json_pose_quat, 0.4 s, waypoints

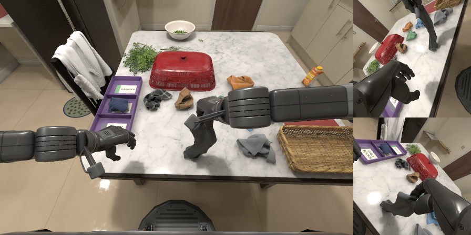R 356 -85 230, 0 0 -100, 95 30 0, 0, tips 15 43 122, 18 59 126, 4 56 125, -12 51 122, -28 53 109. L 302 179 146, 0 0 -100, -77 64 0, 40, tips 15 -19 124, 21 -74 125, 4 -74 125, -13 -75 121, -28 -77 110. Base. Head 0 52. Camera 77 1 643, 60 0 -80, 0 -100 0
{"right": {"position": [0.356, -0.085, 0.230], "rotation": [0.000, -0.590, -0.807, 0.000], "gripper": 0.000, "thumb": [0.015, 0.043, 0.122], "index": [0.018, 0.059, 0.126], "middle": [0.004, 0.056, 0.125], "ring": [-0.012, 0.051, 0.122], "little": [-0.028, 0.053, 0.109]}, "left": {"position": [0.302, 0.179, 0.146], "rotation": [0.002, 0.424, -0.906, 0.000], "gripper": 0.040, "thumb": [0.015, -0.019, 0.124], "index": [0.021, -0.074, 0.125], "middle": [0.004, -0.074, 0.125], "ring": [-0.013, -0.075, 0.121], "little": [-0.028, -0.077, 0.110]}, "base": [0.000, 0.000, 0.000], "head": [0.001, 0.906]}

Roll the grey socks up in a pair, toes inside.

{"right": {"position": [0.367, -0.090, 0.225], "thumb": [0.019, 0.068, 0.110], "index": [0.019, 0.040, 0.118], "middle": [0.004, 0.048, 0.121]}, "left": {"index": [0.021, -0.075, 0.125]}, "head": [-0.001, 0.904]}
